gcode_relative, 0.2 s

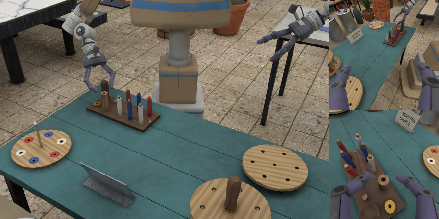R 352 -297 118, 67 35 -65, 46 -89 0, 45, tips 0 -31 146, 0 31 146. L 432 279 319, 8 -82 -56, -100 -6 -5, 126, tips 0 75 146, 0 -74 147. Base. Camera 1457 -38 776, -82 -2 -57, -2 100 0

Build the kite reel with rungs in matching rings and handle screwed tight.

T1 G91 G1 X-1.1 Y0.3 Z-9.7 A-0.1 B0.6 C0.0 S38.1
T1 M100 (thumb) 0.0 4.2 -0.1
T1 M100 (index) 0.0 -4.3 -0.1
